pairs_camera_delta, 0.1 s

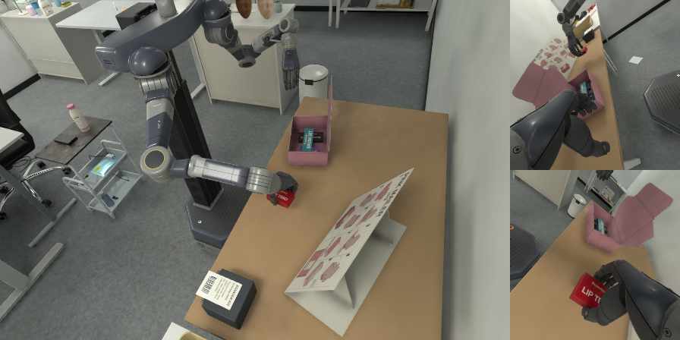R 87 89 1052, 14 68 72, 52 -67 53, 49, tips 16 14 125, 21 77 126, 4 77 125, -12 77 122, -27 76 109. L 152 -405 1381, 13 68 72, 8 -73 68, 68, tips 15 -5 125, 20 -88 125, 4 -88 125, -12 -88 121, -27 -90 109. Base. Camera 1694, -13 -68 -72

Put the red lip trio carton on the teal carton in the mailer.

R: position x=+7 y=-52 z=-4 rotation rx=-0.4 ry=-2.4 rz=-2.5 grip=-15 thumb thumb_x=+0 thumb_y=+16 thumb_z=-2 index index_x=+0 index_y=-8 index_z=-1 middle middle_x=+0 middle_y=-5 middle_z=-1 ring ring_x=-1 ring_y=-1 ring_z=+0 little little_x=+0 little_y=-1 little_z=+0 | L: position x=+0 y=+0 z=+0 grip=+1 thumb thumb_x=+0 thumb_y=+1 thumb_z=+0 index index_x=+0 index_y=+0 index_z=+0 middle middle_x=+0 middle_y=+0 middle_z=+0 ring ring_x=+0 ring_y=+0 ring_z=+0 little little_x=+0 little_y=-1 little_z=+0 | base forward=+0 left=+0 turn_left=+0.0
